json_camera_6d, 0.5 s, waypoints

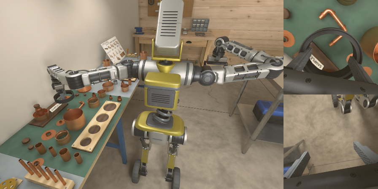R 483 -143 970, 2 82 57, -97 -12 20, 110. L -564 14 1036, 2 82 57, 40 51 -76, 91. Base. Camera 720, -2 -82 -57
{"right": {"position": [0.483, -0.143, 0.970], "rotation": [-0.234, 0.556, -0.797, -0.972, -0.118, 0.203], "gripper": 0.110}, "left": {"position": [-0.564, 0.014, 1.036], "rotation": [0.917, -0.239, 0.318, 0.397, 0.515, -0.760], "gripper": 0.091}, "base": [0.000, 0.000, 0.000]}

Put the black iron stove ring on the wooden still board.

{"right": {"position": [0.484, -0.143, 0.970], "rotation": [-0.234, 0.557, -0.797, -0.972, -0.119, 0.203], "gripper": 0.110}, "left": {"position": [-0.564, 0.011, 1.034], "rotation": [0.921, -0.234, 0.312, 0.389, 0.519, -0.761], "gripper": 0.095}, "base": [0.009, 0.000, 0.001]}
